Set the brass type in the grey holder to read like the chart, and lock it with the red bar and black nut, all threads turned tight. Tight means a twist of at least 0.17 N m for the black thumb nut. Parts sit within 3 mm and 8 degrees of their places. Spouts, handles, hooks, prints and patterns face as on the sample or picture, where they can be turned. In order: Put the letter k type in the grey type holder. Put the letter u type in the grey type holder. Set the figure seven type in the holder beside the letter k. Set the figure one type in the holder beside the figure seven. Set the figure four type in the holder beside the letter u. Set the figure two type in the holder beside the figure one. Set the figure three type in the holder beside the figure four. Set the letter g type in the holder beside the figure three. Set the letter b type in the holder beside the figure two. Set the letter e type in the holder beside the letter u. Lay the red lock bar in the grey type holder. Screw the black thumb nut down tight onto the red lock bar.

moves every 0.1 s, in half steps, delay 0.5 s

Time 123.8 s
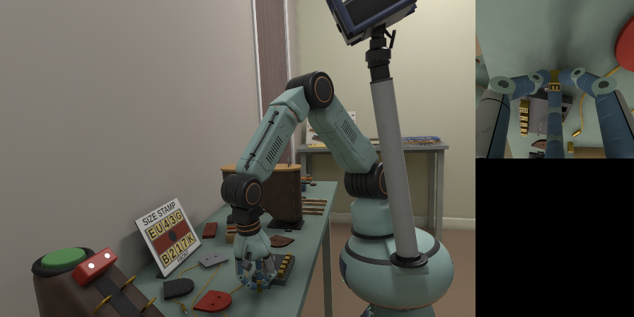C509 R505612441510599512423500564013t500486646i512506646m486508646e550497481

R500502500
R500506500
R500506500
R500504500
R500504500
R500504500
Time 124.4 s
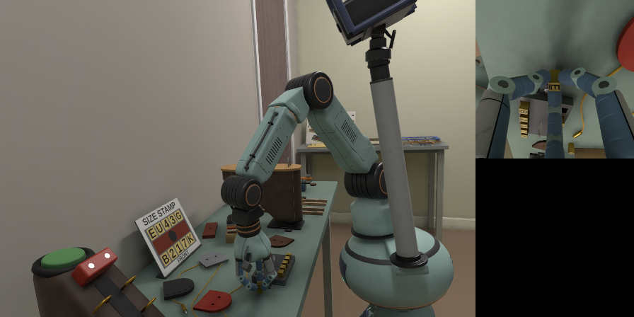C509 R505612442510599511424500565013t500486646i512507646m486508646e550497481

hold
hold
Rt500503498i496498498m504498498
Rt500500501i499500500m501500500
R500500500t500498500i502501500m498501500
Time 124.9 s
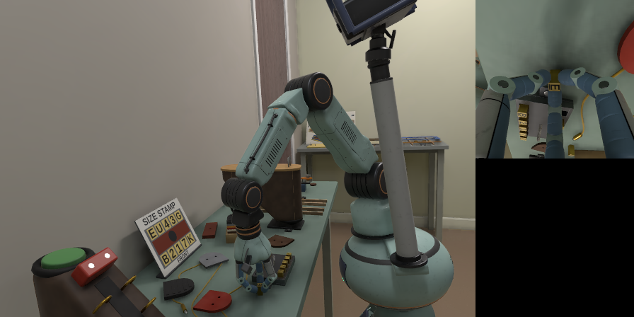C509 R505613442510599511424500565013t500486646i512507646m486508646e549498481

Rt500496500i504502500m496502500
Rt500491500i508504500m493504500
Rt500492500i507504500
Rm497502500
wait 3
R500492500
R500480500
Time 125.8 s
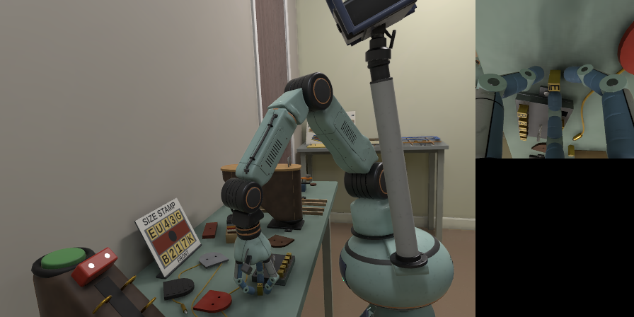C509 R505613442510599511424500565030t500476647i519511646m479512646e549498481

R500474500499512503500
R500474500499536509500
R501476502499560511500
R501480504498574513500
R502486506496580514500
R502488506493580513500
R502492508494570508500
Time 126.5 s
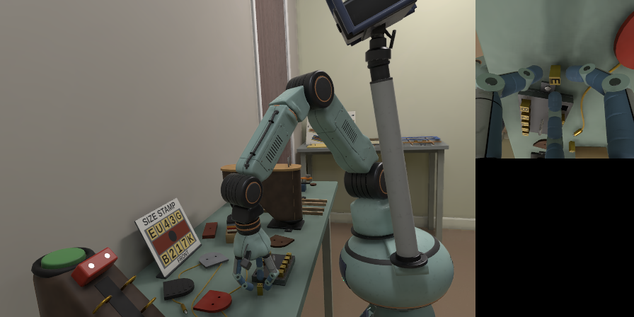C509 R505610442509599511426500567032t500476646i521512646m479512646e551496482

R502500506495554506500
R501508502497536503500
R501516502499518503500
R501518502
hold
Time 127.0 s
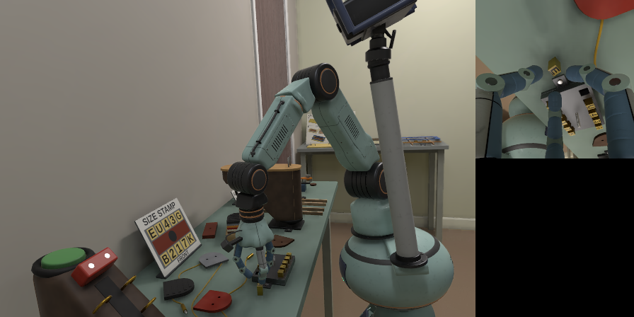C509 R505605442502600503484497599032t500476646i521512646m479512646e556491487

hold
hold
R501516497t500504500i497498500m503498500
R501532497500498500500
R502528499t500505500m503498500
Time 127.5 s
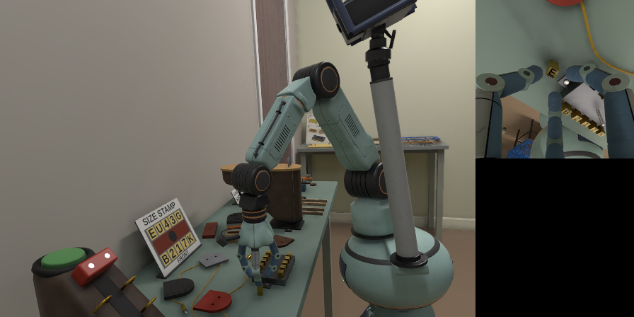C509 R506607443500600500513500599032t500476646i521512646m479512646e556491488

R500516500t500504500i497498500m504498500
Rt500504500i497498500m504498500
Rt500504500i497498500m504498500
Rt500504500i497498500m504498500
R500496500t500504500i497498500m504498500
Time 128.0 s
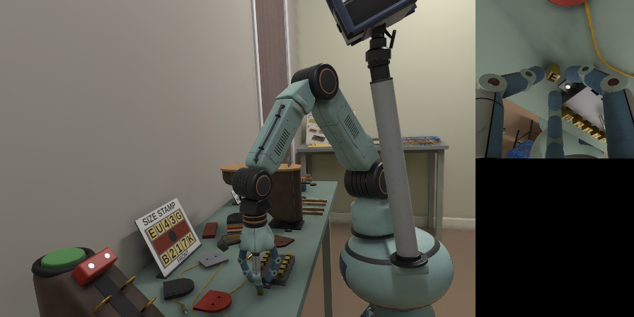C509 R506611443500600500513500599027t500478646i519511646m481511646e555492487

R501482502t500505500i496498500m504497500
R500466506500502500500t500501499i498500499m502498499
R501456531500514500500t500505497i493497496m507496496
R501460556500526500500t500508495i489494494m511493493
R500476573500530500500t500509496i489494494m512493493
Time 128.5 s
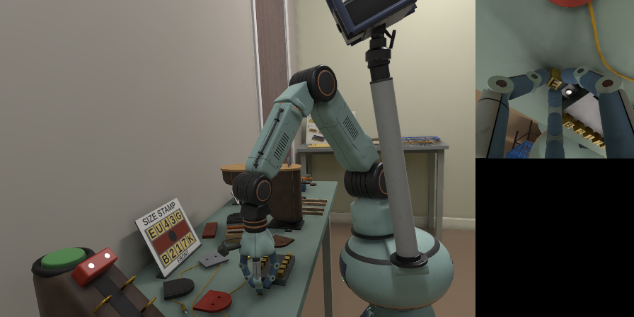C509 R506613443500600500512500599016t500485646i515508646m486508646e554493486

R500498573500528500500t500508496
R500514548500518500500
R500522519
R501516504
hold
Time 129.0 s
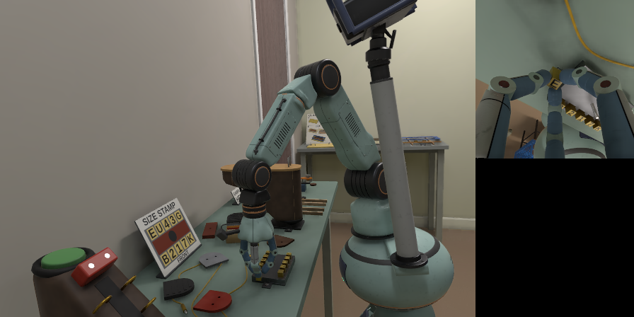C509 R506605450500600500522500597012t500487646i513507646m488507646e559488492

R500500500
hold
hold
R497502499503500497500
R496504501505502494500
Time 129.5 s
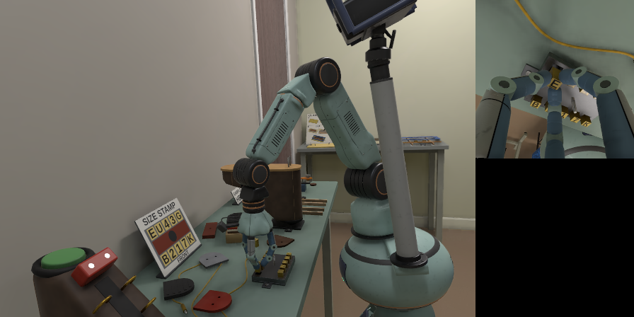C509 R506607460500600500535501594012t500487646i513507646m488507646e559487497

R496506501
R500506500499500498500
R500504500m512495493
R500506500
R500508500
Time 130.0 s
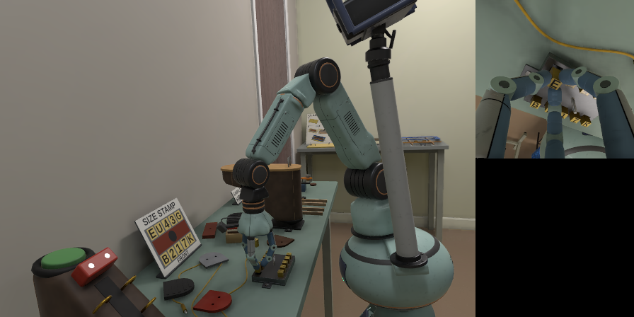C509 R506607460500600501535499594012t500487646i513507646m488507646e559488496

R500510500
R500512500
R500510500
R500506500
hold
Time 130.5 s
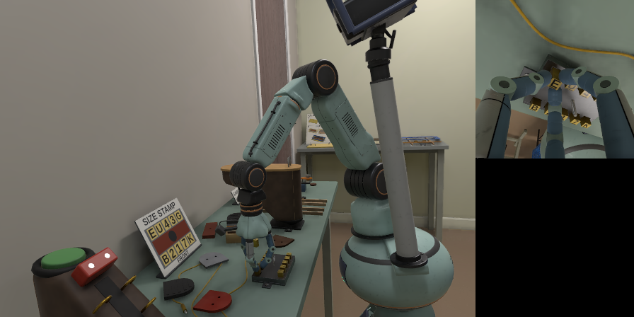C509 R505609460503600501536498593012t500487646i513507646m488507646e557489495

hold
hold
Rt500504498i494497497m506497497
R500498500t500499500i499500500m501500500
Rt500498500i502501500m498501500
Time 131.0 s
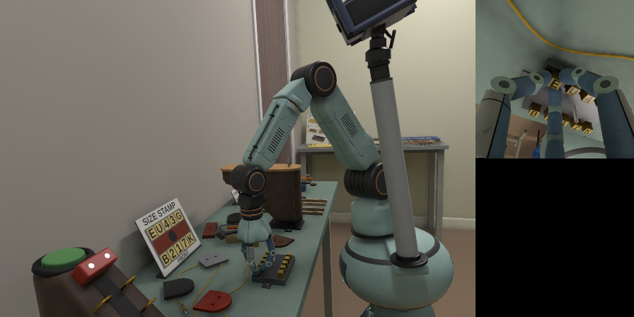C509 R505611460503600501536498593012t500487646i513507646m488507646e556489495

R500494500t500496500i503502500m497502500
R500482500t500489500i509505500m491505500
R499468503500498500500t500478500i519512500m481511500
R493446523499490498500t500469500i527516500m473515500
R483430547499478496500t500464500i532519500m468518500
R474432573498458494500t500463500i533519500m466519500
R468446594498440492500t500465499i533520497m466519497
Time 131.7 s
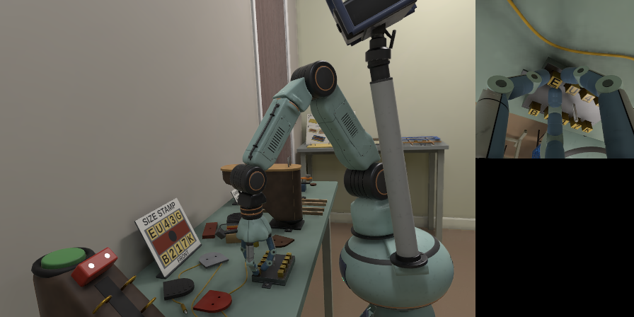C509 R505610460502600501536498593018t500484646i516508646m485509646e556489495

R463458604496430493500t500471495i527516493m471517493
R462466608493424492500t500482494
R461476611493420492500t500490495m492505495
R459484611493422492500t500494497i503502498
R461490611492424494500
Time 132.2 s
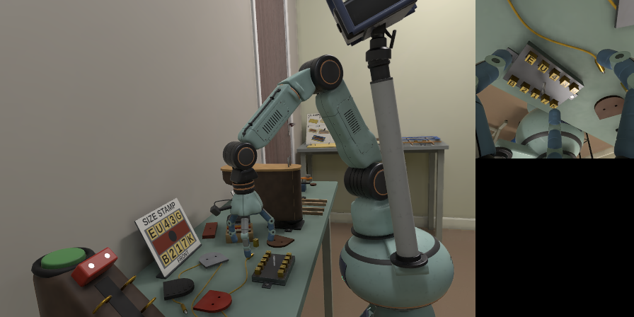C509 R501595473505600501512499599118t500432647i558533648m443533648e563485502

R461496610492422494500t500500499
R461500610491422492500t500502500
R462502612489424493500
R460504615487424493500
R461508610487430493500
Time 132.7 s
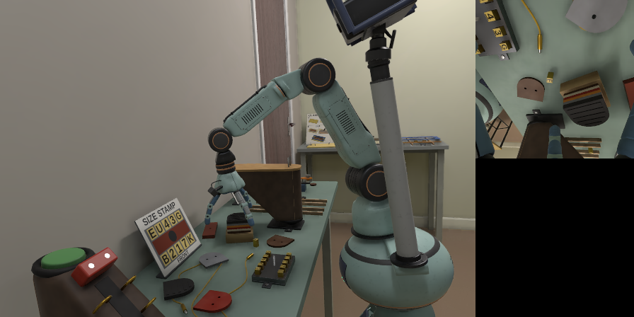C509 R491587502512599499445507583142t500406640i579546641m420546640e561485511

R465516597491448497500
R472526580495466497500
R484542549499482498500
R491552524500492500500
R493548517
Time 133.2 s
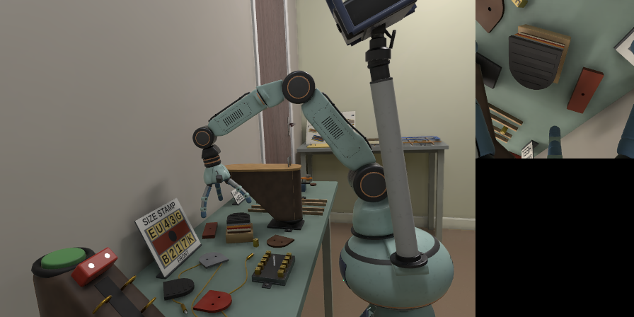C509 R480587533518598499405518525142t500407640i580546640m420546640e549492520

R493540519
R495534516
R495528510
R497516505
hold
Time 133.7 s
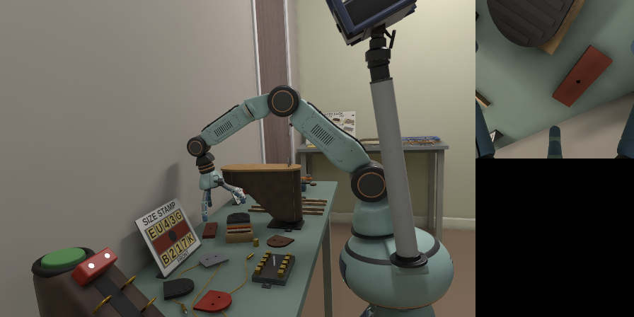C509 R475597549521598499402521501142t500407640i580546640m420546640e539502528

hold
hold
R500526500
R501548502
R501546502
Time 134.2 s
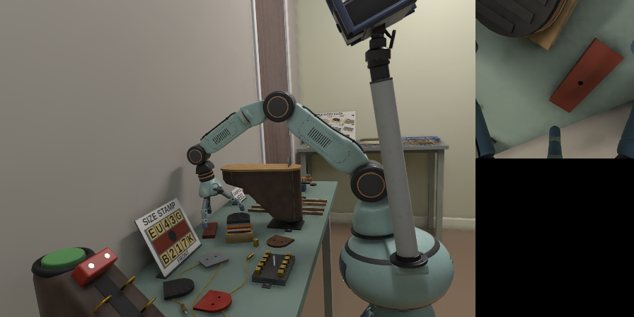C509 R473604552520598500402520502142t500407640i580546640m420546640e536506530

R500530500
R500516500
hold
R500500500
hold
Rt500505504i495497504m504497504
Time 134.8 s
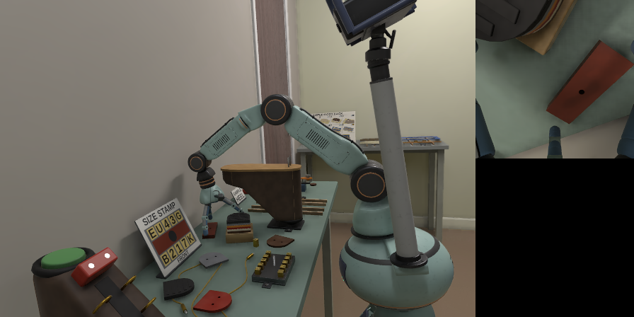C509 R473612552520598500402520502142t500407640i580546640m420546640e533509531

Rt500511507i490494506m509494507
Rt500511506i489494506m510494506
Rt500510503i490494503m512493504
Rt500507500i495497501m505497501
Rt500504500i498500501m499502500
Rt500503500
Rt500500501i492497502m509497502
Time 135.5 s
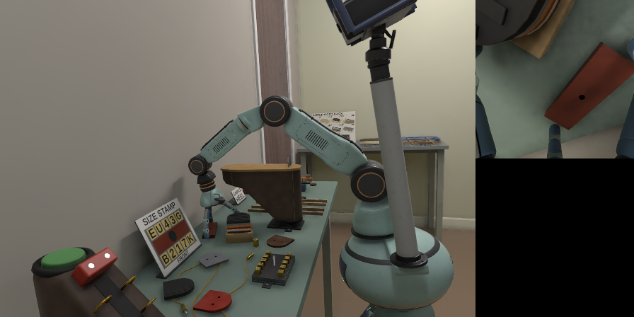C509 R473614552520598500402520502142t500413644i576544644m423544643e533509531

Rt500499502i487493503m515492504
Rt500503502i483491503m519490504
Rt500506502i480491504m521490504
Ri480493504m521493505
Rt500503501
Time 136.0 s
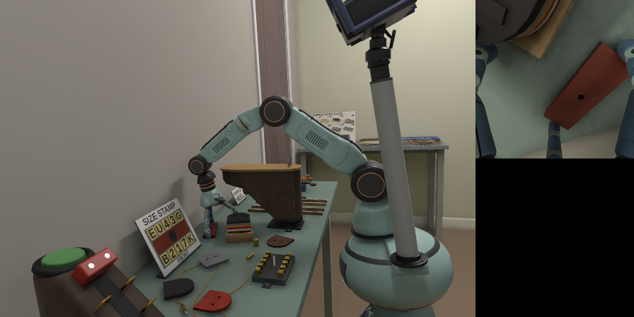C509 R473614552520598500402520502142t500424647i571540646m426542645e533509531

hold
hold
hold
hold
hold
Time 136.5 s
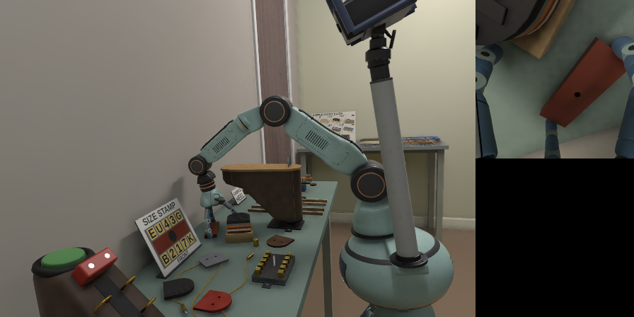C509 R473614552520598500402520502135t500429649i570533646m430534646e533509531

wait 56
R500486500
R499472498
R499462496
R501460496
R500458494
R500456494
R500456494
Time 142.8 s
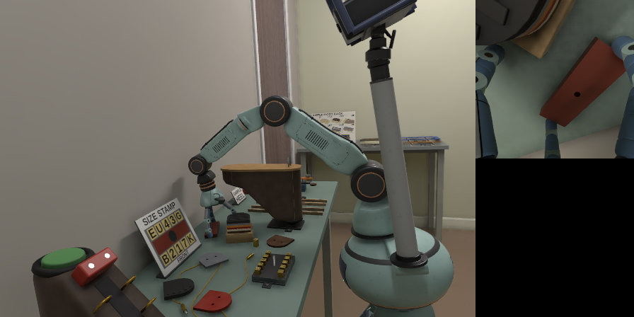C509 R473613552520598500402520502134t500430650i570533646m430534646e533509531

R500458494
R500456494
R501456491
R512464477500502500500
R525478459
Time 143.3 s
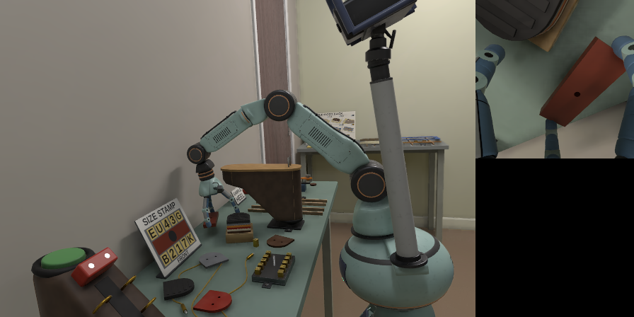C509 R473602551520598500402520502134t500430650i570533646m430534646e537505530

R541486431501506502500
R556492409501510502500
R564496396501512502500
R567498391501514502500
R567498391501514502500
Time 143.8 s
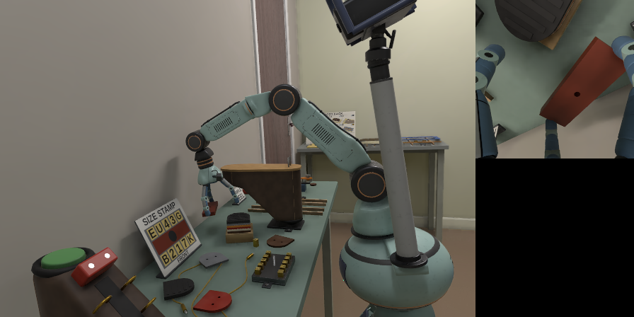C509 R475591548520598499402520502134t500430650i570533646m430534646e541500527

R567498391501514502500
R567500391499516503500
R566500394498516501500
R565498392498514501500
R564500390499514503500
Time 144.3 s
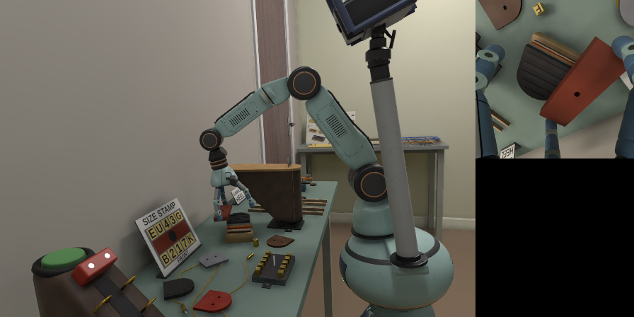C509 R489589524518598499402518511134t500430650i570533646m430534646e555489518

R565502392499514503500
R562504397498514501500
R554512412498510501500
R543522428498506501500
R522536457
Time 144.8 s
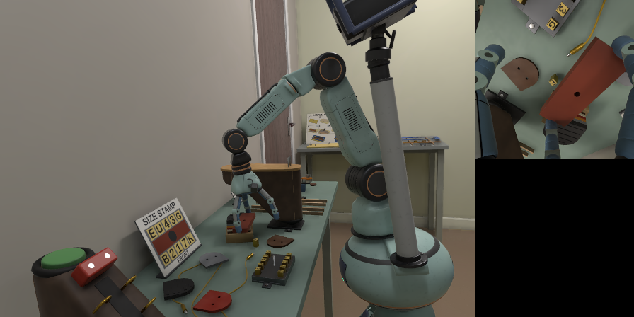C509 R508589494516599497404516525134t500430650i570533646m430534646e570482511

R509550482
R503544495
R502532499
R502514499500502500500
R500504500
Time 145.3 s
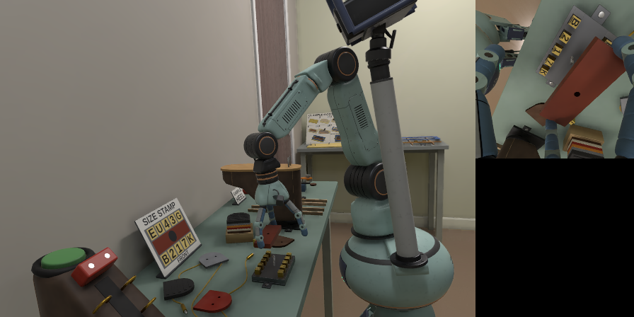C509 R523592469513599496407514534134t500430650i570533646m430534646e576480507

hold
hold
hold
hold
hold
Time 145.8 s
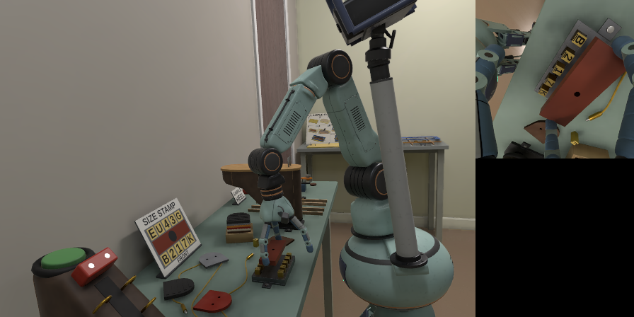C509 R525602467514599496408515535134t500430650i570533646m430534646e570482504

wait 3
R502502499501500502500
R503504501502500506500
R503504501
R503504501
R500506500503500501500
R498506501
R500506500
R501508502
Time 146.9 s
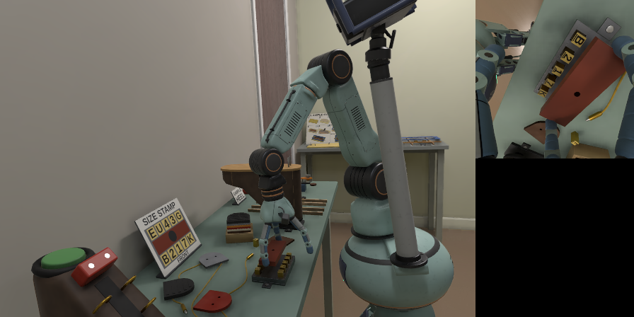C509 R525602467512599496407513535134t500430650i570533646m430534646e571481504

R500510500
R500512500
R500510500
R500510500
R500510500
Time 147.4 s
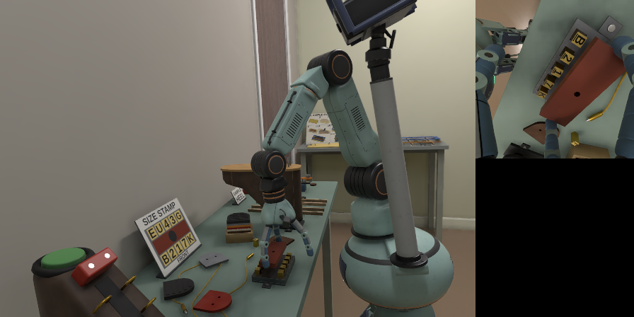C509 R525604467511599497407511536134t500430650i570533646m430534646e570482503

R500510500
R500510500
R502510499
R502510499
R500510500
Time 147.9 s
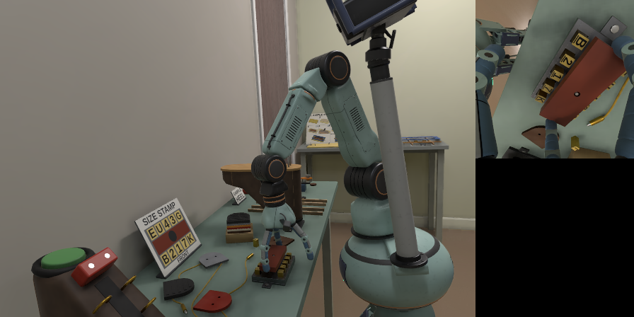C509 R525607467511599497407511536134t500430650i570533646m430534646e568483502

hold
R500502500
hold
hold
hold
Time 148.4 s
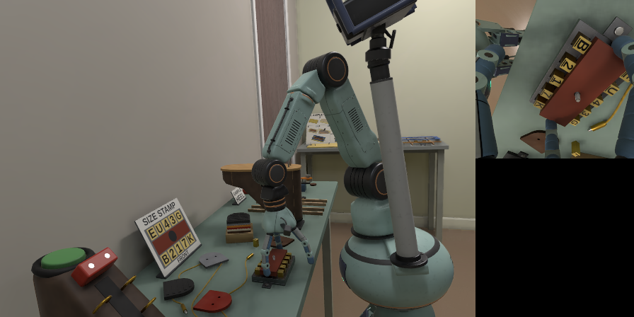C509 R525610467511599497407511536134t500430650i570533646m430534646e566483501

Ri480495504m518493504
R500498500t500495498i487499503m511497503
Rt500485494i500507499m499505499
R500498500t500480491i509512495m491510495
R500496500i511510494m490511494
Rt500492496i509509495m493511495
R500498500i503504498m498505498
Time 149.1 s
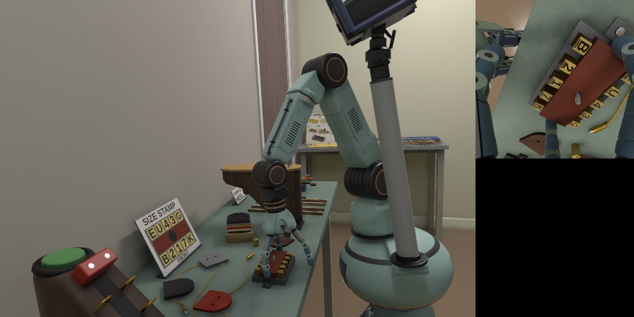C509 R525610467511599497407511536134t500430650i570533646m430533646e566484501

R500498500i500501500
hold
hold
R500484500t500508505i495497504m505497504
R499460503t500512506i489494506m510494506
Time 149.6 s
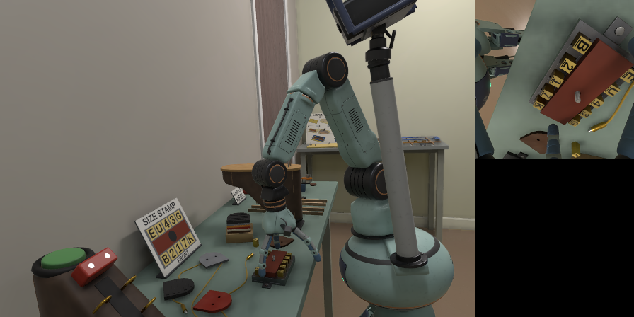C509 R525610467511599497407511536142t500409641i580545641m420544641e566483501

R499428509t500511505i489494505m510494505
R496402520t500508502i490494503m510494503
R490390543i489493501m511494501
R487394567t500503500i488493501m511494501
R483404587t500504500i489494500m510494500
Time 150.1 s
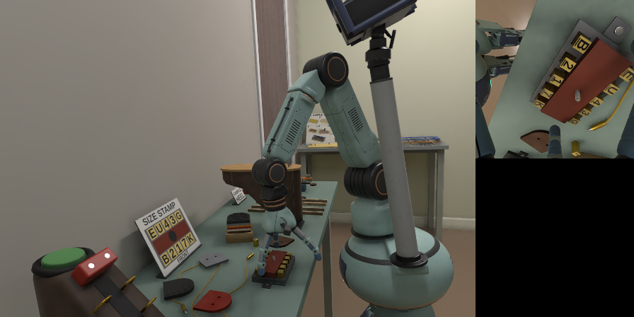C509 R525608467511599497407511536142t500410642i579546641m421546641e567483502

R482412598t500509500i490494500m510494500
R480422605t500510500i490494500m510494500
R478428611t500509500i490494500m510494500
R479432613t500508500i490494500m510494500
R481434613t500509500i490494500m510494500
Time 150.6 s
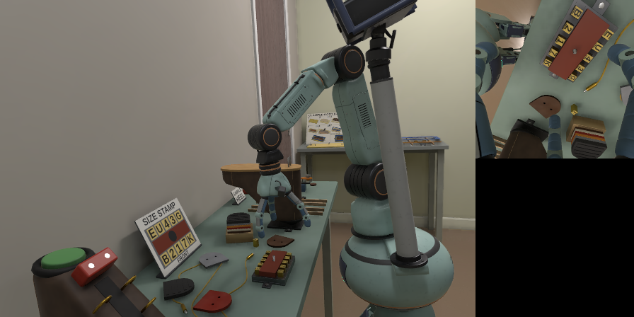C509 R523583476511599497407511535129t500423647i561535647m439535647e584478512

R482436617502500499500t500509500i489494500m510494500
R485440622t500510500i489494500m510494500
R494448623t500510500i489494500m510494500
R500456628t500509500i490495500m511494500
R509466631t500511500i495497500m505497500
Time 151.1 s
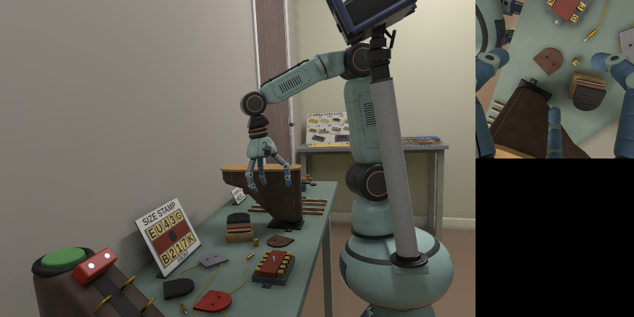C509 R518562504511599496407511535096t500437647i545526647m454526647e594476515

R516478631502498499500t500512500i497498500m505497500
R526490630500496500500t500512500
R534500630497492503500t500502499i497498499m503498499
R544514629496488508500t500504499i493496498m507496498
R551524624497486509500i498499499m502499499
